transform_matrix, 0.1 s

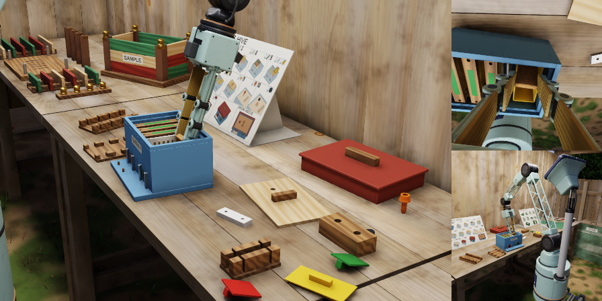R 419 -419 142, -29 19 -94, -66 -75 5, 45. Base. Camera -807 -1092 634, 84 39 -37, 42 -91 0
matrix: 0.691 -0.661 -0.294 0.419 -0.635 -0.749 0.191 -0.419 -0.346 0.055 -0.937 0.142; gripper: 0.045
base: 0.000 0.000 0.000

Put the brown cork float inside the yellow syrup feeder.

matrix: 0.692 -0.661 -0.290 0.419 -0.638 -0.748 0.184 -0.419 -0.339 0.058 -0.939 0.137; gripper: 0.042
